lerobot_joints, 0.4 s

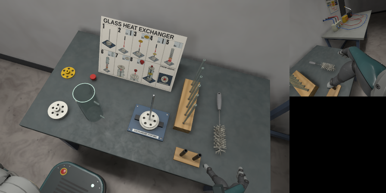R joints -38 44 60 101 59 -45 61, 373 -640 231, 75 22 -62, 29 -96 1, 96, tips 15 -12 123, 21 106 124, 4 106 125, -13 107 122, -28 104 102. Torso joints 693. Base. Camera 184 -397 918, 43 14 -89, 39 -92 4
{"j1.pos": -37.5, "j2.pos": 44.0, "j3.pos": 59.8, "j4.pos": 101.3, "j5.pos": 59.5, "j6.pos": -45.4, "j7.pos": 61.0, "grip.pos": 100, "thumb_x.pos": 15.0, "thumb_y.pos": -12.1, "thumb_z.pos": 123.1, "index_x.pos": 21.1, "index_y.pos": 105.6, "index_z.pos": 124.2, "middle_x.pos": 4.0, "middle_y.pos": 106.3, "middle_z.pos": 125.3, "ring_x.pos": -12.5, "ring_y.pos": 106.7, "ring_z.pos": 121.6, "little_x.pos": -28.1, "little_y.pos": 104.4, "little_z.pos": 102.2, "t1.pos": 693.2, "forward.pos": 0.0, "left.pos": 0.0, "turn_left.pos": 0.0}

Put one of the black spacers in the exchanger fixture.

{"j1.pos": -37.7, "j2.pos": 44.5, "j3.pos": 60.6, "j4.pos": 101.6, "j5.pos": 59.6, "j6.pos": -46.3, "j7.pos": 61.4, "grip.pos": 100, "thumb_x.pos": 14.9, "thumb_y.pos": -12.0, "thumb_z.pos": 123.1, "index_x.pos": 21.1, "index_y.pos": 105.6, "index_z.pos": 124.3, "middle_x.pos": 3.9, "middle_y.pos": 106.3, "middle_z.pos": 125.3, "ring_x.pos": -12.6, "ring_y.pos": 106.7, "ring_z.pos": 121.6, "little_x.pos": -28.1, "little_y.pos": 104.3, "little_z.pos": 102.2, "t1.pos": 664.0, "forward.pos": 0.0, "left.pos": 0.0, "turn_left.pos": 0.0}
